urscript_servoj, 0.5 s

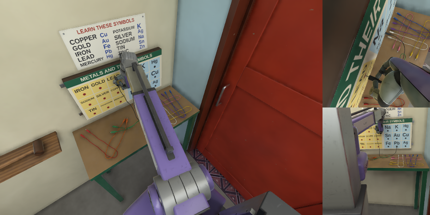R joints 22 99 137 18 -86 95, 711 -166 275, 49 68 -55, -12 -57 -81, 0, tips 19 37 104, 19 57 103, 7 33 70, -8 29 64, -17 30 57. Torso joints 656. Base. Camera 13 116 855, 48 -46 -74, -69 -72 0
servoj([0.3914, 1.7284, 0.137, 0.3134, -1.5072, 1.6539])
rq_move(255)
set_thumb([0.019, 0.037, 0.104])
set_index([0.019, 0.057, 0.103])
set_middle([0.007, 0.033, 0.070])
set_ring([-0.008, 0.029, 0.064])
set_little([-0.017, 0.030, 0.057])
set_torso([0.656])
set_base([0.000, 0.000, 0.0000])

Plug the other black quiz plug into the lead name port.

servoj([0.3888, 1.7247, 0.128, 0.3107, -1.4540, 1.6836])
set_thumb([0.020, 0.048, 0.098])
set_index([0.021, 0.047, 0.097])
set_middle([0.007, 0.033, 0.071])
set_ring([-0.008, 0.029, 0.063])
set_little([-0.016, 0.030, 0.057])
set_base([0.000, 0.000, 0.0001])
